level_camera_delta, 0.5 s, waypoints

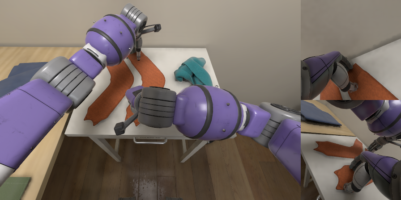R -48 414 233, -2 100 5, -42 -5 91, 50, tips 15 14 124, 21 79 125, 4 79 125, -12 80 122. L -63 413 544, 1 100 -4, 25 -5 -97, 48, tips 15 -15 124, 21 -78 125, 4 -79 125, -12 -79 122. Base. Head 0 56. Camera 1216, 0 83 56, 100 0 0

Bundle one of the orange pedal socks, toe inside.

R499510499500500500501t499499500i500500500m500500500r500500500 L500510501501500500501t499501500i500499501m500500500r500500500 B500500500 E499500
